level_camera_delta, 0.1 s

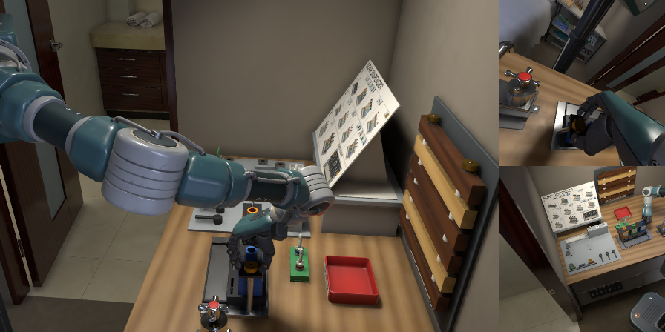R 18 609 713, 1 100 1, -91 1 41, 33, tips 14 22 124, 24 71 125, 6 71 125, -10 40 65, -21 39 58. Base. Camera 750, 1 47 88, 100 -2 0

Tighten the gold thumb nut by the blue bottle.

R500500502499443501493t501505500i500496500m501497500r500500501l500500500 B500500500
